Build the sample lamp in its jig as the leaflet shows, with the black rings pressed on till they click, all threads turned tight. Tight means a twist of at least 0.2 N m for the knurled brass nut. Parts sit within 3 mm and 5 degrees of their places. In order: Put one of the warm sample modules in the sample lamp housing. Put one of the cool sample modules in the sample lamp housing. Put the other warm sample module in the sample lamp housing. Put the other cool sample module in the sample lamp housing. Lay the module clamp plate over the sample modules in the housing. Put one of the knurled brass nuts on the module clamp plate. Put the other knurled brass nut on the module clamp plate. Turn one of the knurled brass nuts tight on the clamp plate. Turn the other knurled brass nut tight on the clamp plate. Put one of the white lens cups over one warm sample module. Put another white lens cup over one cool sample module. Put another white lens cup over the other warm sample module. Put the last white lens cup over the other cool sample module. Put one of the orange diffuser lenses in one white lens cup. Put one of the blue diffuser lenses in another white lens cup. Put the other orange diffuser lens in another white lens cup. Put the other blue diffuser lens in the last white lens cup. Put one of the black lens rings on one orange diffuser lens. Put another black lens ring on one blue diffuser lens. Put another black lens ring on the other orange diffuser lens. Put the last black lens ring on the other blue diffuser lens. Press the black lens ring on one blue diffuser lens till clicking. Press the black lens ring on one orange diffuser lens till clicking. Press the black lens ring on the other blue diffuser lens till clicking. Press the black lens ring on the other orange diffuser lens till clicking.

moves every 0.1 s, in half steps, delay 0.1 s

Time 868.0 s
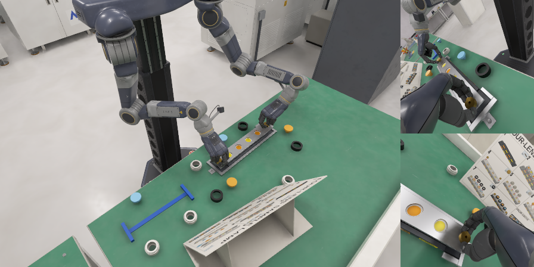C546 R511715420500600500561500421017t511531623i524562625m507564625r490543555l478542551e420682460 L570715472499600500593500537017t519470624i524436625m506439624r490457556l478459551e543671532

Rt510524492m499489496
Lt497475491i499514495
R496498498500504500500 L496498502500504500500
R496498498500518500500t511524491m499489495 L496498502500518500500
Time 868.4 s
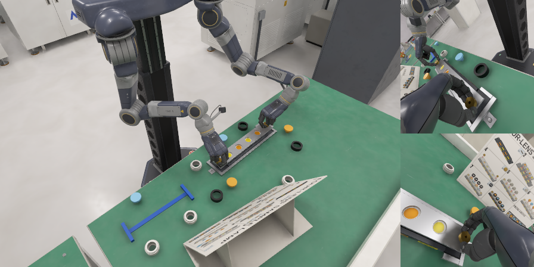C546 R511715420500600500560500420018t512530624i524562625m506563625r490543555l478542551e420682460 L570715473500600500593500536017t518470624i523436625m506439624r490457556l478459551e544671532

R498498500500538500500 L496498500500536498500
R498500500502564500500e540496417 L494498500500562498500e552462485
R496500498500578500500 L496498502500576500500t497476491m500507497e570444486
R496498498500554500500 L498498502500552500500
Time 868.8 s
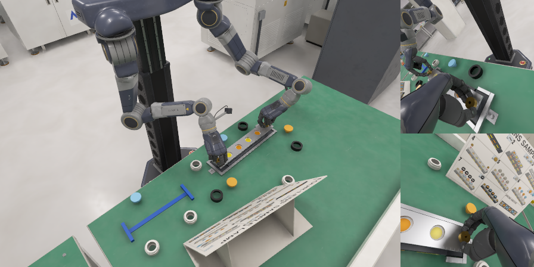C546 R511715420500600501528500404017t511530624i524562625m506563624r490543555l478542551e428682446 L570715472500600500600500501017t518470624i524436625m506440624r490457556l478459551e554663529

R498498500500520500500t513525491 L498498504
R498498500
R498498500500502502500 Lt495476491m500505498
hold
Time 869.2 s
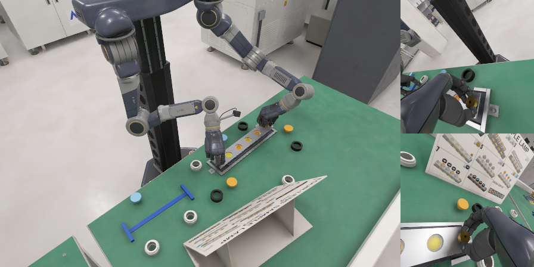C546 R511715420500600500513500401018t511530624i524562625m506563624r490543555l478542551e430681443 L570715472500600499599500486017t518469624i524435625m506440624r490457556l478459551e555662528

Rt514525490i497489496m500490496
Rt511519494i498491497m500493497
Rt504507499i499497499m500497499
Rt500499500i500501500m500501500
Rt500498500i500502500m500502500 Lt494476491
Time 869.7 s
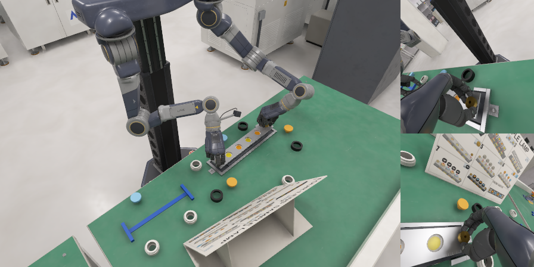C546 R511715419500600500513500401020t511528624i524563625m506564625r490543555l478542551e430681443 L570715472499600499599501486017t517469624i524435625m506440624r490457556l478459551e555662528

Rt501498500i500503500m500503500
Rt501497500i500504500m500504500
Rt503496500i500504500r500498504l500498504
Rt503497500m500503500r500499503l500499503
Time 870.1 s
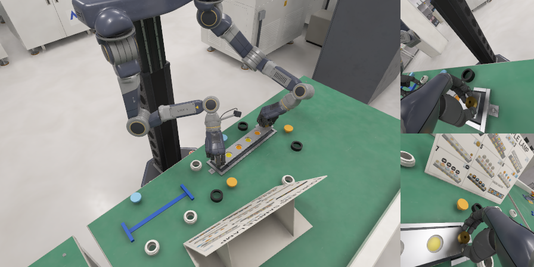C546 R511715419500600500512500401028t512525624i524567625m506568625r490543556l478541552e431681443 L570715472499600499599501486016t517469624i524435625m505440624r490457556l478459551e555662528

Rt503497500i500504500m500504500r500498506l501498506
R498492502l500500503
R498484502t501497500i500504500m500504500l500500503
R496478502i500503501m500502501r500500502l500500502
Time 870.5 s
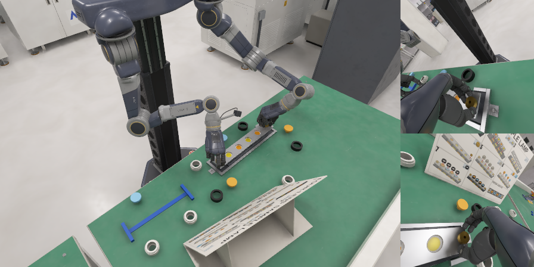C546 R511713419500600500512500401035t514522624i524572625m506572625r490541562l478540557e431681442 L570715472499600499599501486016t516469624i524435625m505440624r490457556l478459551e555662528

R496474502r500500502
R498482500r500500502
Rr500500502l501500501 Lt494476491i497516495
Rr500500502
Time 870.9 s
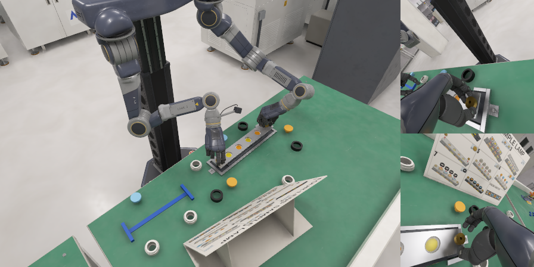C546 R511710419500600500512500401038t515520624i524574626m506573626r490540565l479540559e432681441 L570715472499600499599501486017t516469624i524435626m505440624r490457556l478459551e555662528

hold
Rl500499501
hold
L496500504502510498500e512488498
L496500504502524498500e524476493
L498498504500544498500e536462485
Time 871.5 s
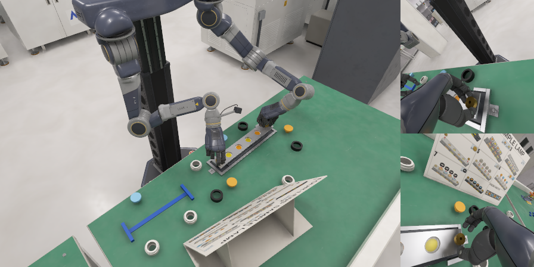C546 R511710419500600500512500401038t515520624i524574626m506573626r490540566l479539560e432680441 L570715472500600500598500481017t515469624i523435626m505440624r490457556l478459551e558659528

L498498502500564498500e547444475
L498500504500556498500e541446475
L500500506502528498500
Lt504480492i498520493m501505498
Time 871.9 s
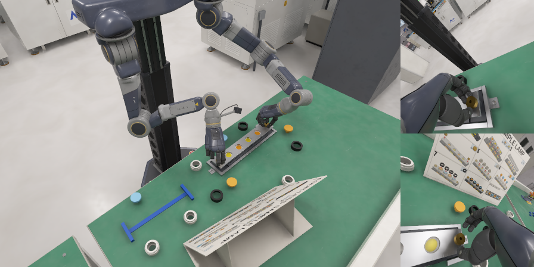C546 R511710419500600500512500401038t515520624i524574626m506573626r490540566l479539560e432680441 L569715472500600500585500447012t508465623i523434626m506442624r490457556l478459551e565650524

Lt511480493i498516495m500508496
Li498515495
L504498506500500498500
L500500502500500500500t512484494i498515495
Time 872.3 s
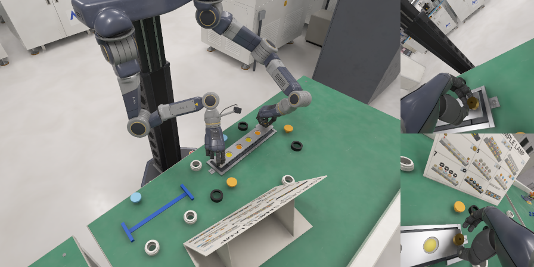C546 R511710419500600500512500401038t515520624i524574626m506573626r490540566l479539560e432680441 L569715472499600500584501445002t505458621i524437625m506446622r490457556l478459551e565650523

Lt512483494i497516495m499506498
hold
hold
L498498502500500500500
hold
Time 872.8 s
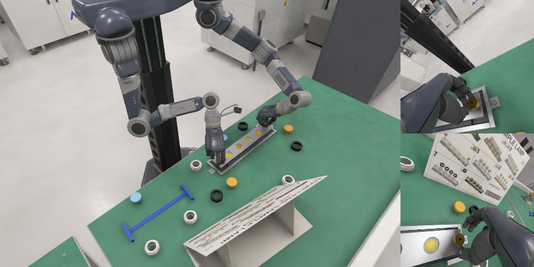C546 R511710419500600500512500401038t515520624i524574626m506573626r490540566l479539560e432680441 L569715472498600500583502445001t505459621i524437626m505447623r490457556l478459551e565650523

L500500502t511482493i498517494m500506497
hold
Lt511482493
Lt511487496i497513496m500502499r500500501l500500501
Lt510501500i498504498m501493501r500502504l501502503
Lt508514503i499495500m501484503r500503508l501502505
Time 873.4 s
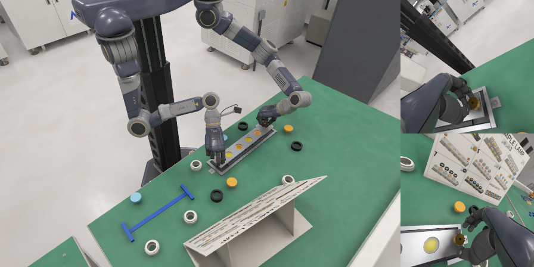C546 R511710419500600500512500401038t515520624i524574626m506573626r490540566l479539560e432680441 L568715472497600500583502445002t506459621i525438626m505447623r490457557l478459551e565650523

Lt508517503i499493500m501484503r500501505l501502507
Lt509516503i499493500m500490502r500500503
Lt508511501i499496499m500497500r500500502
Lt502502500i500499499r500500502l500500502
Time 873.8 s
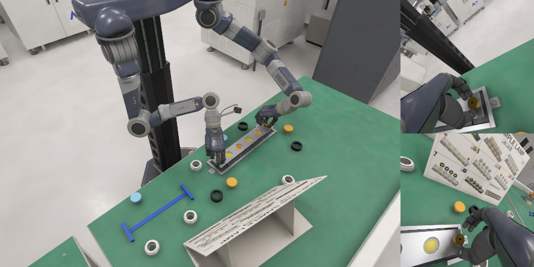C546 R511710420500600500512500401038t515520624i524574626m506573626r490540566l479539560e432680441 L569715472498600501583502445031t515476624i524430626m506431626r490459563l479461558e565650523

Lt499499500m500499500r500500502
L498500502500488496500t498499500i500498500m500497500e502496510
L502500508500472496500r500501501e505494524
L504498510500450498500t499501500e499502538
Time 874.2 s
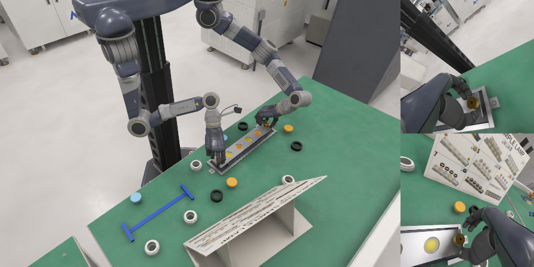C546 R511710419500600500512500401038t515520624i524574626m506573626r490540566l479539560e432680441 L569715472500600501587501450033t516478624i524429625m506429625r490459565l478461560e566649525

L500498506500432500500e487518548
L498500502498422500500
L498498500498418500500
L498498500500418500500e462532559
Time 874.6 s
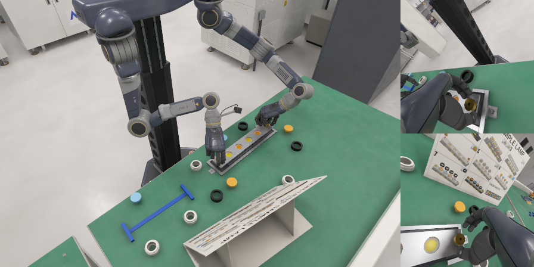C546 R511710420500600500512500401038t515520624i524574626m506573626r490540566l479539560e432681441 L570715473500600500600500501035t515478624i524428625m506428625r490460566l479461560e560655537

L496498500500420500500t500498500i500501500m500502500
L496498500500420500500t500495499
L498498500500420500500t500499500i500500501m500501500
L498498500500444500500t500496499i500501500m500502499
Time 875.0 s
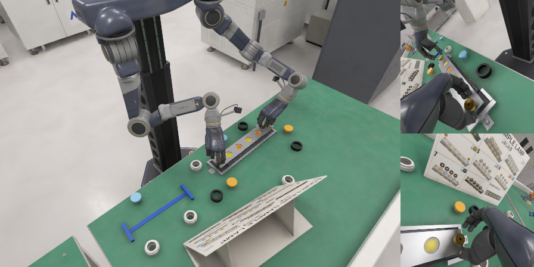C546 R511710420500600500512500401038t515520624i524574626m506573626r490540566l479539560e432680441 L570715473500600500580500560031t515475624i524429625m506430625r490460566l479461560e548664549

L498498500500476498500t501488497i499506499m500506498r500499498l501499498
Lt500499500i500502500m500501500r500499500l501500500e502498504
L496500498500502500500t500495499i500503499m500502499r500500499l500500499
Lt501489497i500505499m500504499r500500497l500500497
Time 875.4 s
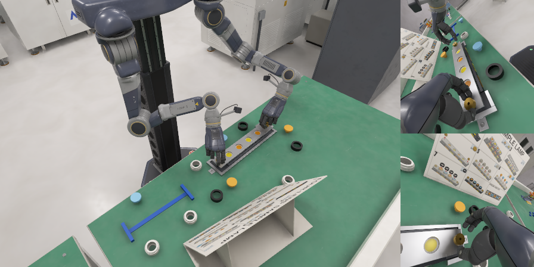C546 R511710420500600500512500401038t515520624i524574626m506573626r490540566l479539560e432680441 L570715473500600500568500573025t515473624i523432625m506433624r490459565l479461559e545665551

L496498500t502479494i499509498m500509497r500500497l501500497
Lt502479493i499508498r500500497l501499497
Lt502478493i499509498m499508498r500500497l501499498
L494498498500512500500i499510497m499509497l500500498
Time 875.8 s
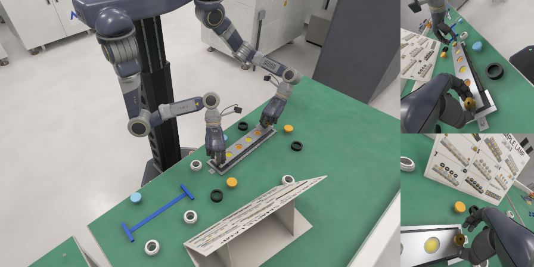C546 R511710420500600500512500401038t515520624i524574626m506573626r490540566l479539560e432681441 L570715474500600500568500573019t515470623i523436624m506436623r490460562l479460556e545665551

L494498498500528500500t503478493r500500497l500500498
L494498498500548500500l500500498
L494500498500566500500t501477492r500499497l500499498
L494500500500552500500
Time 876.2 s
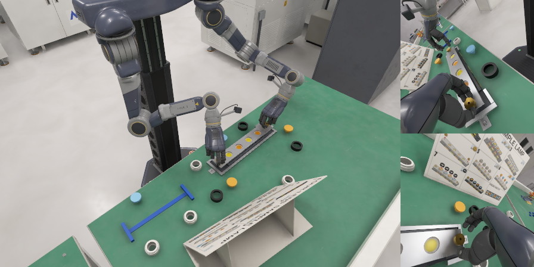C546 R511710420500600500512500401038t515520624i524574626m506573626r490540566l479539560e432680441 L570715473500600500585500553017t519470624i523436624m505438623r490460558l479460553e554661545

L492498502500524502500
L492498502t494479492m501506498r500499499l500499499
hold
L496498500500500500500t492479492r500499499l500499499
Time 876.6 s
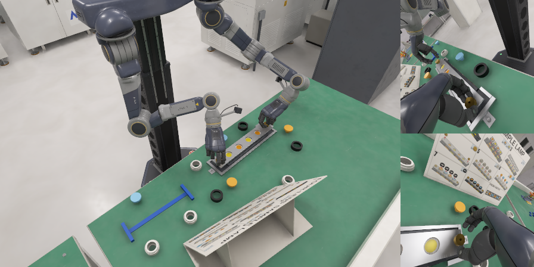C546 R511710419500600500512500401038t515520624i524574626m506573626r490540566l479539560e432681441 L570715473500600499592500538016t522469623i523436624m505439623r490458557l478459552e556659544

hold
hold
Lt491479492r499499500
hold
L498498500500500500500
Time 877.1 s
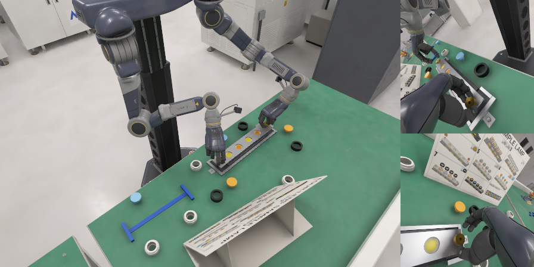C546 R511710420500600500512500401038t515520624i524574626m506573626r490540566l479539560e432681441 L570715473500600499592500539017t520469624i524435624m505438624r490457556l478458551e555659544

Lt491479492
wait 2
Lt495488496i499507498m501504498
Lt500498500i500501500m500501500
Lt501501500i500499500m500499500
Lt500502500i500498500m500497500
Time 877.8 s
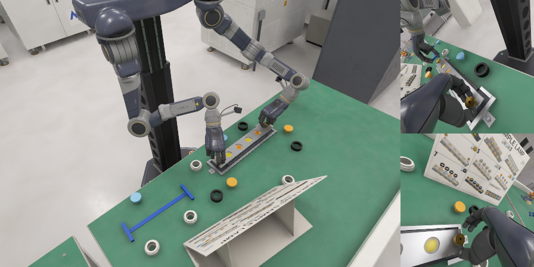C546 R511710420500600500512500401038t515520624i524574626m506573626r490540566l479539560e432680441 L570715473500600499592501539019t519470624i524434625m505438624r490457556l478458551e555659544

Lt499503500i500497500m500496500
hold
Li500499500
Lt499502500i500501500m500498500r500501502l500501502
